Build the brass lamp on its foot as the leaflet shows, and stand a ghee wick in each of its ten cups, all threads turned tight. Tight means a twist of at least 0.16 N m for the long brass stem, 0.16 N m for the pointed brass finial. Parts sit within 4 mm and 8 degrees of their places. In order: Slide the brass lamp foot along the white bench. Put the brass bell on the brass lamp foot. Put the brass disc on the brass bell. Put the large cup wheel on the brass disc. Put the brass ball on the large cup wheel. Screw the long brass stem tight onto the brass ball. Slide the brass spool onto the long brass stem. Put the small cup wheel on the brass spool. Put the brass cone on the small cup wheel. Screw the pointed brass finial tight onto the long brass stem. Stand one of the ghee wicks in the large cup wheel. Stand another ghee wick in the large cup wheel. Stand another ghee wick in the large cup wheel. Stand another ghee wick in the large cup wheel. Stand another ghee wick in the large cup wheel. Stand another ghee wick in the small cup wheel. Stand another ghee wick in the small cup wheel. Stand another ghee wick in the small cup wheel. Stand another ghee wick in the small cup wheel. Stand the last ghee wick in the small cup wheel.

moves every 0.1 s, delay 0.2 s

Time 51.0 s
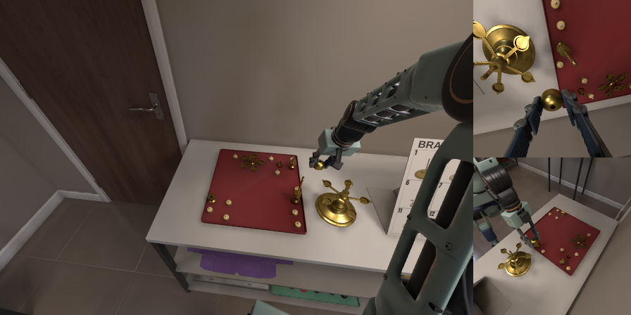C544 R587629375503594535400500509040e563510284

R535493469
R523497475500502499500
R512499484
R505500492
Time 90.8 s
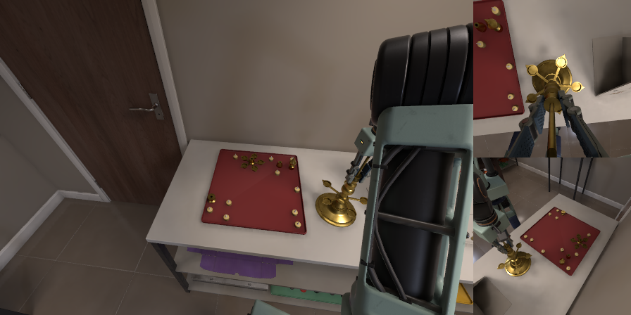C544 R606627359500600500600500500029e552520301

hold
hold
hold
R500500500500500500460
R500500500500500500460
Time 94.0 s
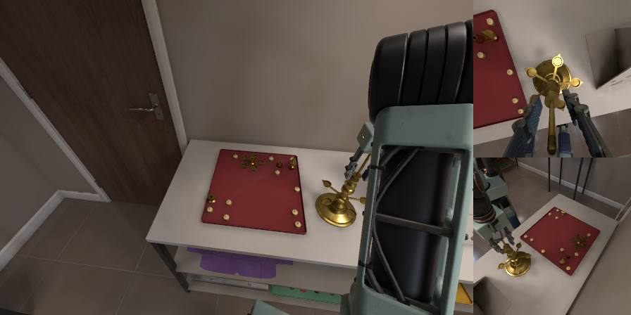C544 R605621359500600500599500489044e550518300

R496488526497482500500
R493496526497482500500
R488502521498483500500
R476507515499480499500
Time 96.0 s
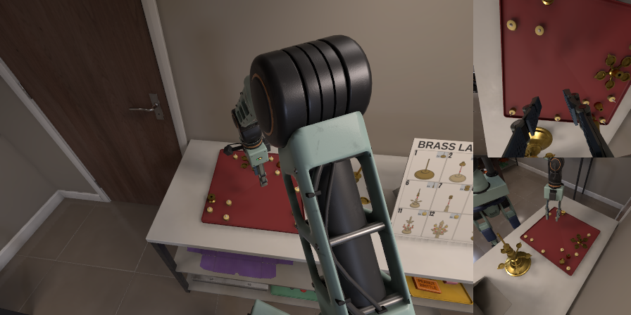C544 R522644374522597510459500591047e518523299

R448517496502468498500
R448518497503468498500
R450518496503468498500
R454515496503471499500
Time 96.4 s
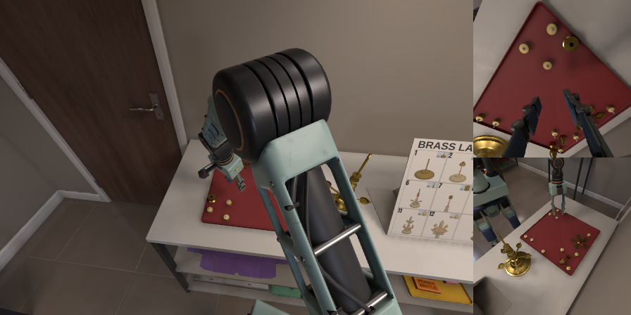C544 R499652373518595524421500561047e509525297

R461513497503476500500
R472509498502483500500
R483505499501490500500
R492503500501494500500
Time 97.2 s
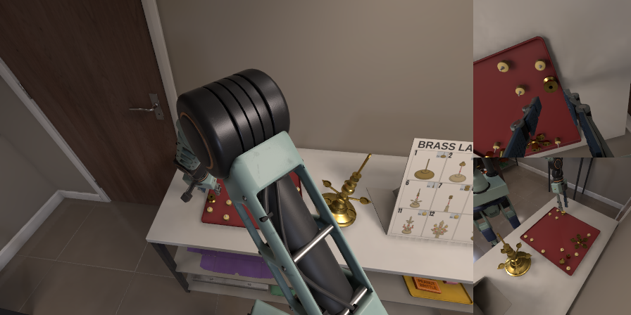C544 R479658372508594534403500523047e503529296

hold
R501511500
R501520500
R500524500
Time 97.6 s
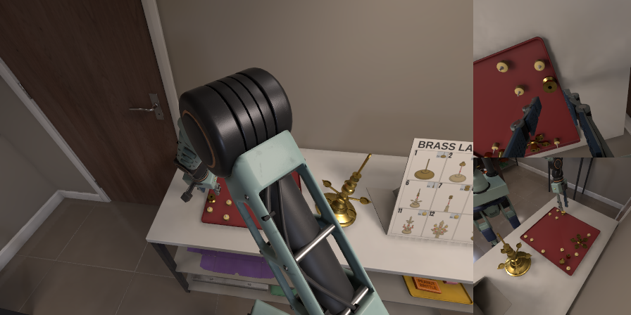C544 R479660372507594534403499523047e502529297

R499520500
R500512500
R500505500
hold
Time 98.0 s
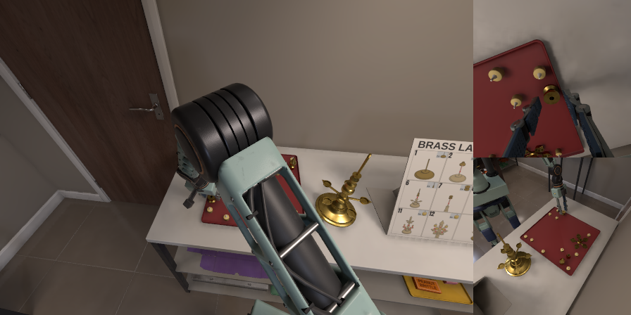C544 R479668372508594534403500523047e499534299

hold
R500500500500500500460
R500500500500500500460
R500500500500500500460
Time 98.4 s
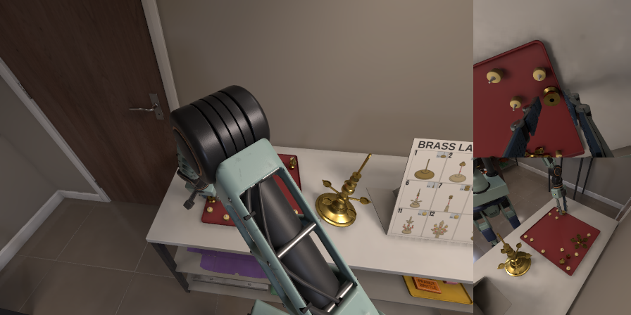C544 R479668372508594534403500523039e498535299

R500500500500500500466
hold
hold
hold
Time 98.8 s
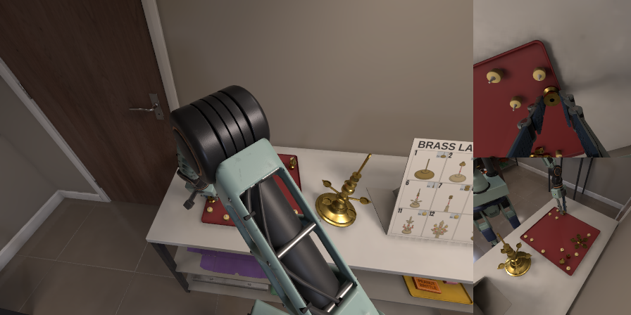C544 R479668372508594534403500523030e498535299

hold
R500492500
R501485500
R508478500
R516475500
R527470500500501500500
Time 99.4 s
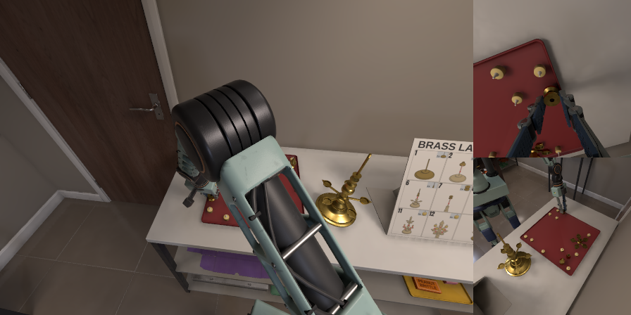C544 R481663371508594534403500523030e501531297

R536467499
R542466499
R543468499499501499500
R544468500
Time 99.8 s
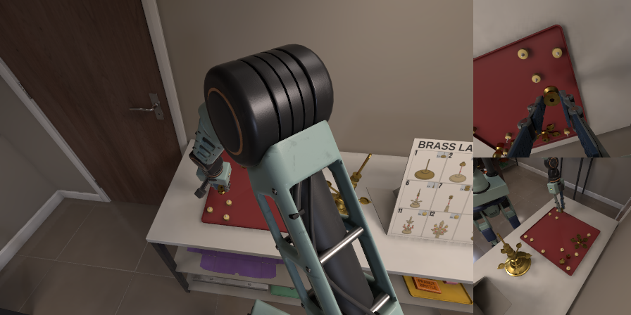C544 R498647371508594534403499524030e514520292

R543469500500501500500
R545468500500501500500
R545469499
R545469500500501499500
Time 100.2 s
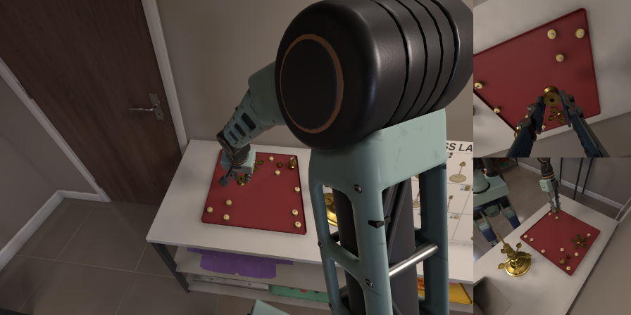C544 R514636370508594534403499525030e528511285

R545470500
R545471499499502500500
R545471499
R545471499
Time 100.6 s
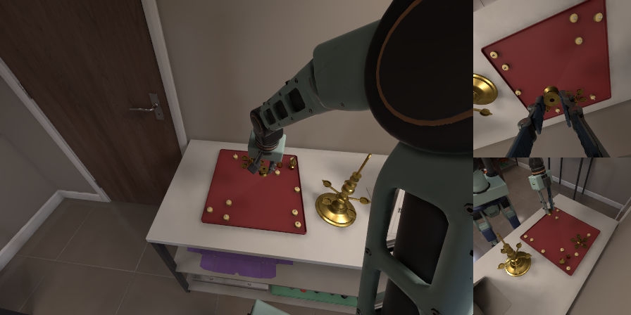C544 R534622369509594533404500527030e539505276

R545471499500501499500
R546471499
R545472498
R546472497500501500500
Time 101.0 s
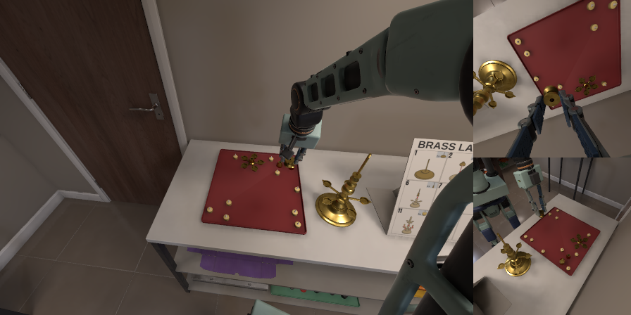C544 R554609368509594533404500528030e545502269

R547473497
R547474496500501499500
R548475495500501499500
R549476494
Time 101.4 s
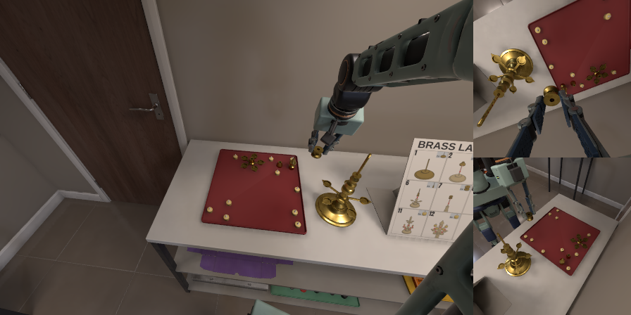C544 R575598366510594533404500529030e549501264

R548479492500502500500
R547483489
R542489488
R532494489
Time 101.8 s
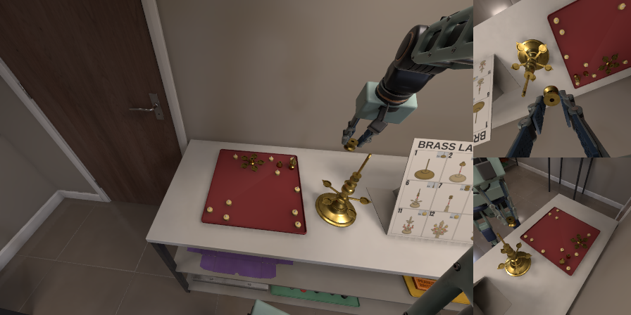C544 R595588362510594532405500530030e552501263

R518499492
R508500496
R504500498
R502500499
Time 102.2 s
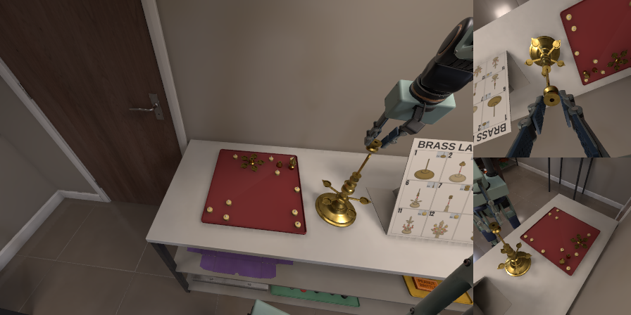C544 R605587358510594533405500531030e554501263

hold
hold
R499503500
R499507500
R499509500
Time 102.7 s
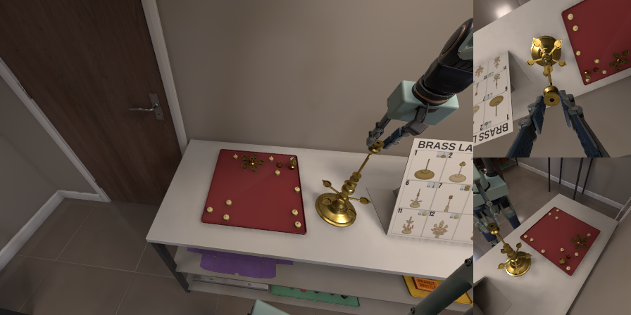C544 R605587358511594532405500531030e554501263

R499508500
R500507500
R500508499
R500512499
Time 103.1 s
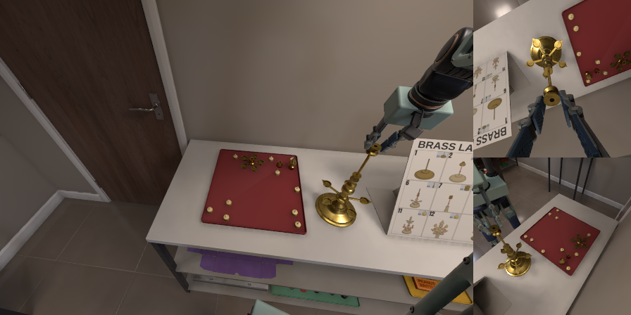C544 R605591358511594532405500531030e554502264

R500517500
R500526500
R500535500
R500536500
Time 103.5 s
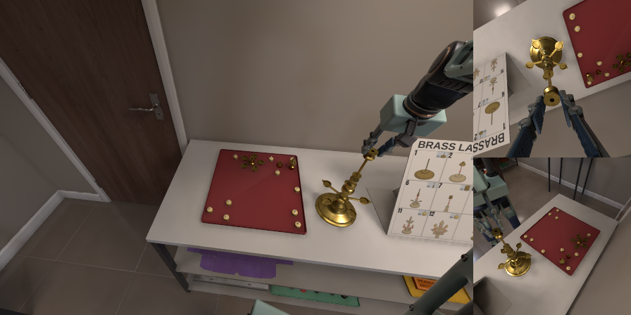C544 R605597358511594533405500531030e555502266

R500532500
R499524499
R499516499
R500508500
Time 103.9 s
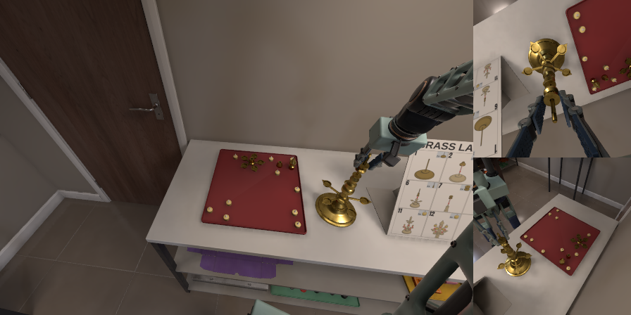C544 R605612358510594532405500531030e558504271

R500503500500500500515
R500501500
hold
hold
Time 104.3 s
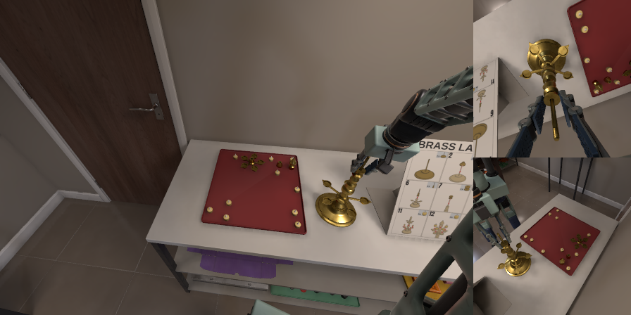C544 R605616358511594533405500531035e558504272

hold
hold
R500492500
R501483501
R502477505
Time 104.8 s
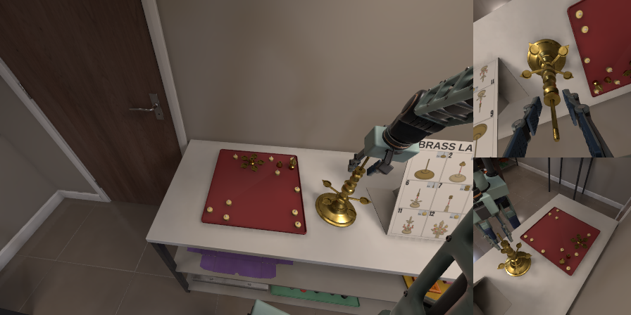C544 R605616358511594533405500531045e558504272

R505476512500499500500
R509483522500498500500
R510492531500498500500
R503502535500498500500
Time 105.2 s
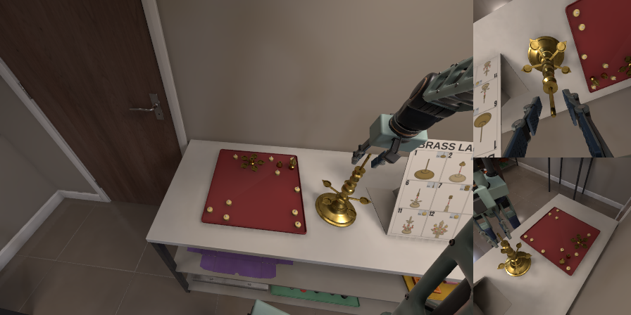C544 R607606362511594533405500530045e558505273

R491509534500498500500
R477515533501498500500
R467520532501497500500
R462523530501497500500
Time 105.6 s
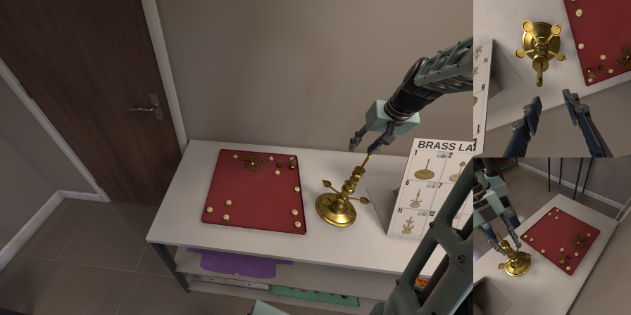C544 R606607377509594532404500527045e561510284

R459523529500497499500
R458522526500497499500e484512522
R456523526501497500497e483512521
R457523524501497500500e484513520
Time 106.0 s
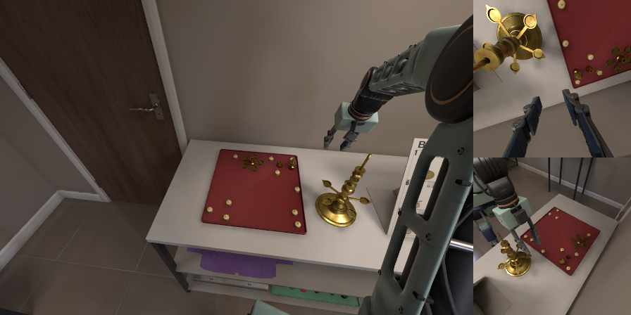C544 R590617390508594533403501522045e556515294

R457523523501497500500e484514520
R457523522500497500500e484515520
R457523522500497500500e483517520
R455524522501496501500e481519520
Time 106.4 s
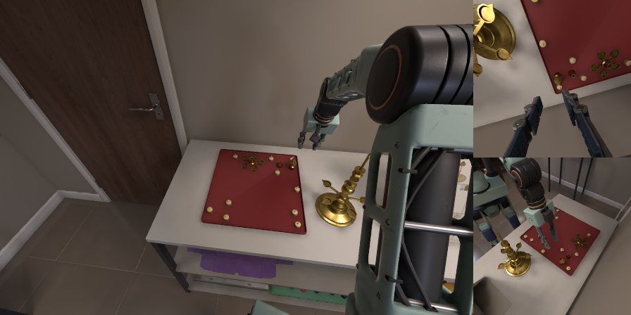C544 R571627401507594533402501518042e549521303

R457524522501497501500e481520519
R456524522500497500500
R457525521500497500500
R458527521501497500500
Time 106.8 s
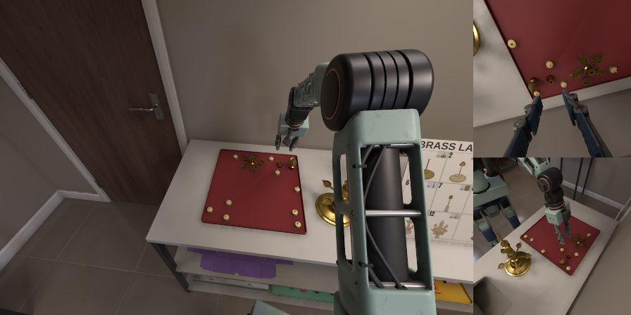C544 R552638411505594534401500514042e540531313

R459528521501497500500
R461529519501497500500
R467528517501497500500
R479522511
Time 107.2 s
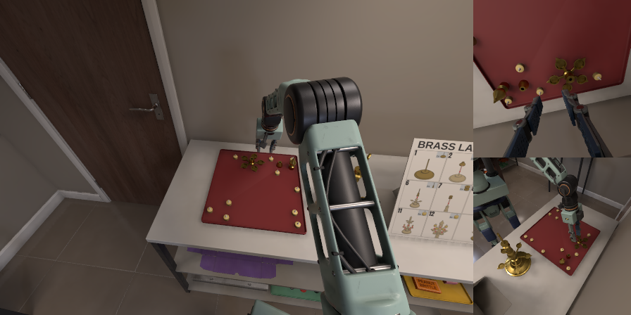C544 R534650421504594534400501509042e531544321

R489515506501499501500
R496508502501499501500
R498504501
hold
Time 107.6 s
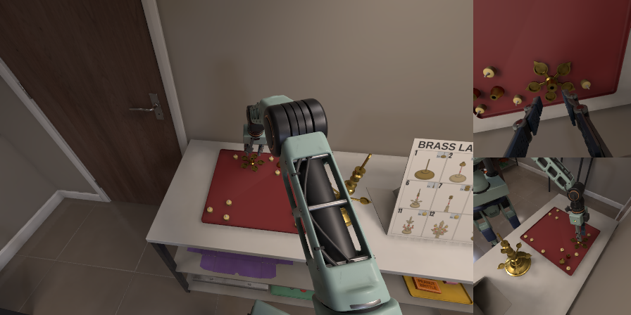C544 R526658425503594534400500507042e529552324

hold
hold
R501510500
R501520500
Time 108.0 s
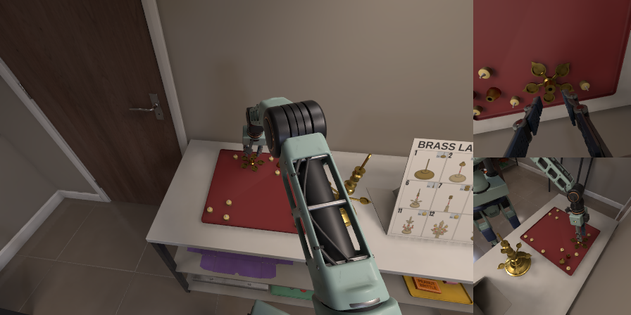C544 R525659425502594535400500506042e529552324

R500524500
R499519501
R500512500
hold
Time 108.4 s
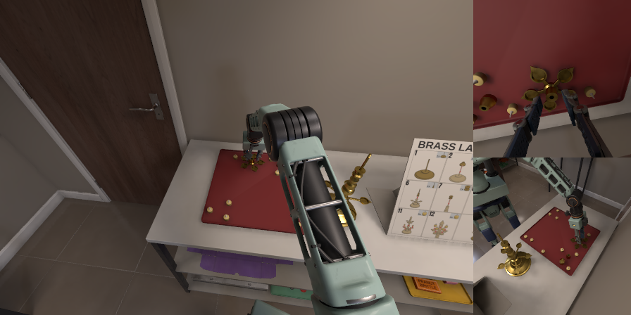C544 R525668425502594534400500506042e528557326

hold
R500500499500500500460
R500500500500500500460
R500500500500500500460
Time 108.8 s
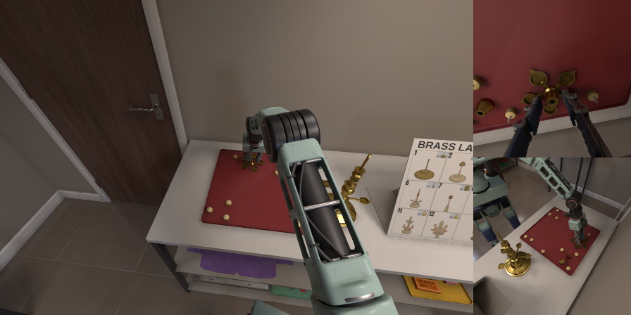C544 R526669425502594535400500506042e528557327

R500500500500500500465
hold
hold
hold
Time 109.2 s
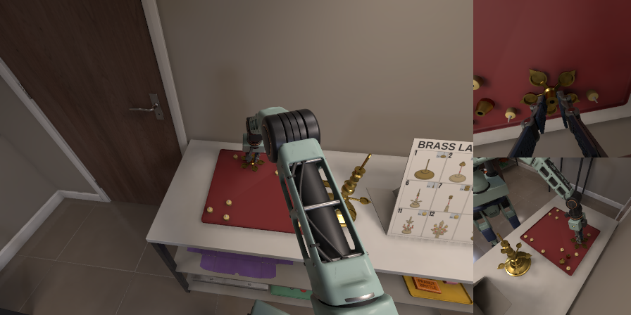C544 R525669425502594535400500506022e528557327

hold
R500493500
R500483500
R501469499500501500500
R504459497500502500500
R509452494500502500500
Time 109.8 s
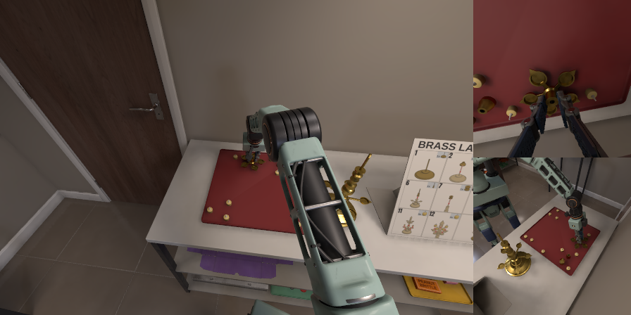C544 R526662425502594534400500507022e529553325

R514451491500502500500
R520451487500503500500
R524455484
R527457482500502500500
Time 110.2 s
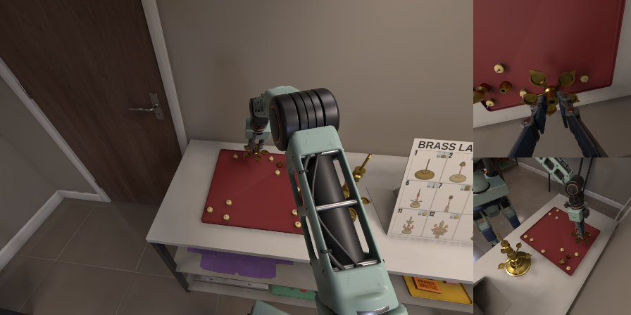C544 R531642421504594535401500511022e531539317

R529461479499503500500
R532463478499503499500
R534465477500503500500
R535469476500503500500
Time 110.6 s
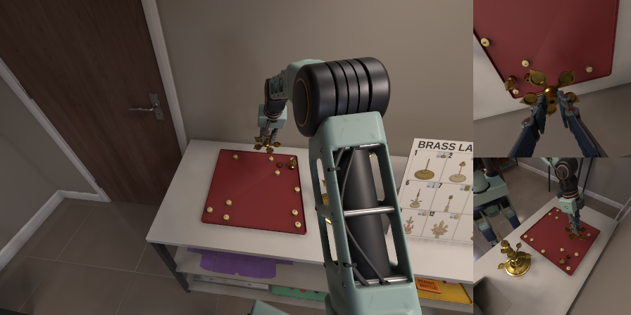C544 R544624412505594534401500514022e537525307

R537470475
R536472475499502500500
R537473474499503500500
R538474473500503500500
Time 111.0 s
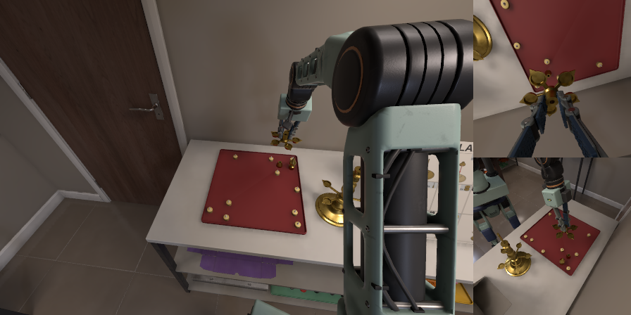C544 R559611400506594534402500518022e544515296

R538474473500503500500
R539475472500503499500
R538476471499503499500
R538477470499503500500
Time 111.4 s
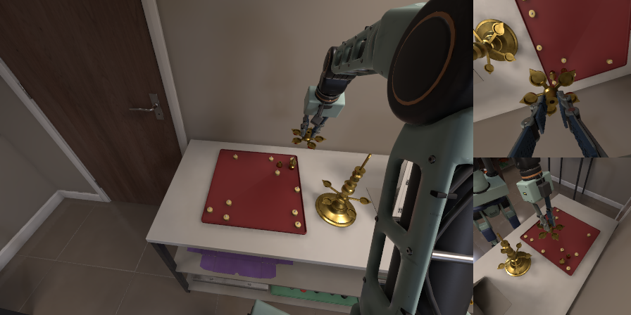C544 R574602390507594534402500522022e549508284

R538477469500502500500
R536481468500502500500
R536482466500503500500
R533487466499503500500
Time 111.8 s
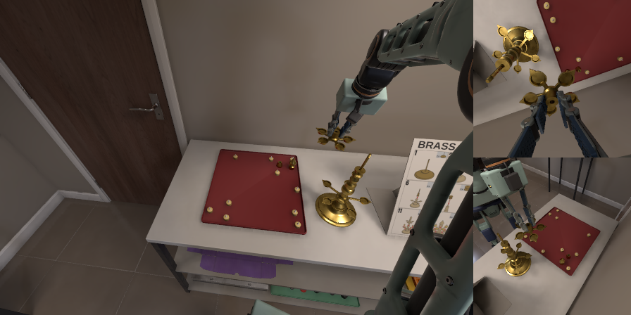C544 R592591374509594534403500526022e552504273

R528491468
R519496476500501499500
R511498484500502499500
R506500491
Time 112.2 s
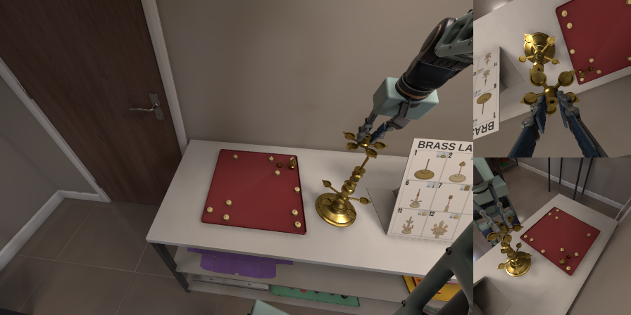C544 R603588362510594533404500528022e553502265

R503499497
R501499499
hold
hold
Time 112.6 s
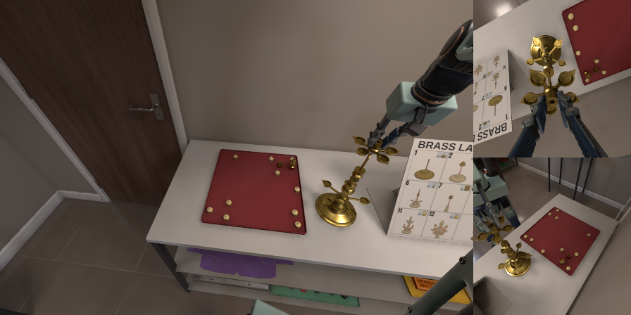C544 R605587358511594533405500530022e553501263

R500503499
R500506499
R499507499
R499507500
R500507500
